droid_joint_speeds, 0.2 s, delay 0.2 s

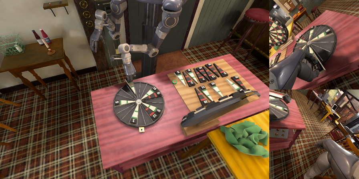R joints 91 21 -69 142 31 -107 4, 335 -267 184, 0 0 -100, 100 0 0, 96, tips 15 -12 123, 21 106 124, 4 106 125, -13 107 122, -28 104 102. L joints -64 23 34 95 -48 -103 68, 433 70 65, -2 -4 -100, -61 -79 5, 20, tips 16 -29 124, 24 -64 126, 6 -65 125, -10 -43 56, -22 -42 51. Torso joints 601. Base. Camera 994 475 887, -49 -31 -82, -50 86 -3

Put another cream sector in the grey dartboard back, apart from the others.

[0.00, 0.00, 0.00, 0.00, 0.00, 0.00, 0.00, 0.00, 0.000, 0.000, 0.000, 0.000, 0.000, 0.000, 0.000, 0.000, 0.000, 0.000, 0.000, 0.000, 0.000, 0.000, 0.000, 0.15, -0.01, 0.05, -0.03, 0.05, 0.14, -0.12, 0.94, 0.000, 0.000, 0.000, 0.000, 0.000, 0.000, 0.000, 0.000, 0.000, 0.000, 0.000, 0.000, 0.000, 0.000, 0.000, 0.000, 0.000, 0.000, 0.00]
